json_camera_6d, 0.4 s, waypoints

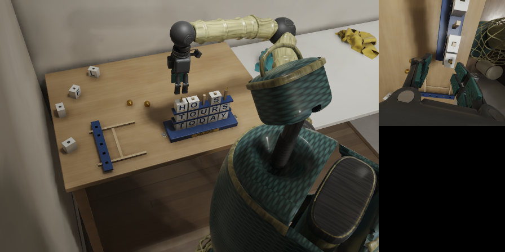R -39 -164 1385, -7 67 74, 22 74 -64, 56. Base. Camera 1178, 6 -66 -75
{"arm": {"position": [-0.039, -0.164, 1.385], "rotation": [0.974, -0.117, 0.193, 0.216, 0.736, -0.642], "gripper": 0.056}, "base": [0.000, 0.000, 0.000]}

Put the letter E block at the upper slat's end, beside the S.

{"arm": {"position": [-0.179, -0.151, 1.419], "rotation": [0.988, 0.151, -0.044, -0.142, 0.733, -0.666], "gripper": 0.056}, "base": [0.000, 0.000, 0.000]}
